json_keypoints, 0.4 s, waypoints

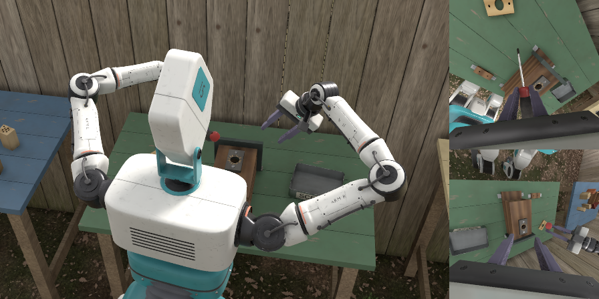R 447 -155 365, 18 53 -83, 7 84 54, 56. L 502 96 243, -10 -37 -92, 85 -51 11, 26. Base. Camera -804 -384 1489, 69 21 -69, 30 -95 0
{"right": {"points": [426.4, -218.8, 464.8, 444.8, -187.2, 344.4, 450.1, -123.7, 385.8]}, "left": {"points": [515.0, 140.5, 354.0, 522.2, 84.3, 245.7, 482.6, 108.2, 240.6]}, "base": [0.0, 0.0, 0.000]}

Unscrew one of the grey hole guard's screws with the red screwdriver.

{"right": {"points": [422.2, -188.0, 449.9, 449.0, -130.4, 341.2, 450.8, -77.9, 396.1]}, "left": {"points": [501.1, 71.3, 389.4, 492.6, 13.2, 284.2, 473.8, 20.2, 283.8]}}
